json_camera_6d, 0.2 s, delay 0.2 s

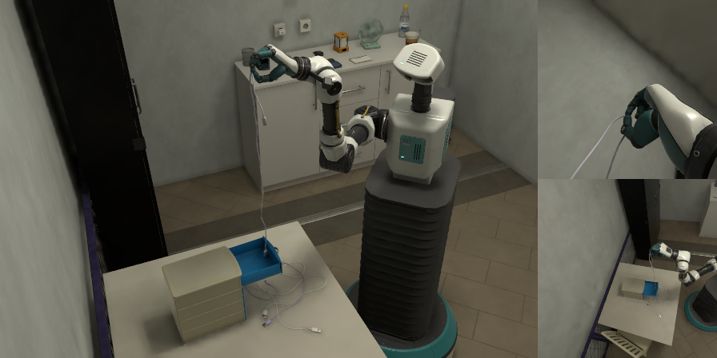R -51 -277 1395, -86 48 -13, -30 -71 -63, 0, tips 18 41 106, 19 54 108, 7 44 67, -10 42 60, -21 40 54. Camera 1415, -5 -82 -57
{"arm": {"position": [-0.051, -0.277, 1.395], "rotation": [0.401, 0.506, -0.763, -0.302, -0.714, -0.632], "gripper": 0.000, "thumb": [0.018, 0.041, 0.106], "index": [0.019, 0.054, 0.108], "middle": [0.007, 0.044, 0.067], "ring": [-0.010, 0.042, 0.060], "little": [-0.021, 0.040, 0.054]}}

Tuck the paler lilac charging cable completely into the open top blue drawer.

{"arm": {"position": [-0.089, -0.221, 1.407], "rotation": [0.401, 0.506, -0.764, -0.346, -0.689, -0.637], "gripper": 0.000, "thumb": [0.018, 0.042, 0.105], "index": [0.019, 0.052, 0.107], "middle": [0.007, 0.044, 0.067], "ring": [-0.011, 0.042, 0.060], "little": [-0.021, 0.040, 0.055]}}
